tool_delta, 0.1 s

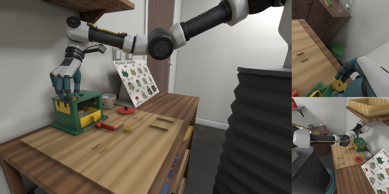R -262 151 475, 0 100 0, -12 0 -99, 25, tips 15 27 124, 24 67 125, 6 68 125, -10 40 66, -21 39 60. Base. Camera 303, 1 29 96, 100 -2 0

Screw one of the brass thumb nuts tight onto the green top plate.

R500500500500500502493t500504500i500496500m500495500r500500500l500500500 B500500500
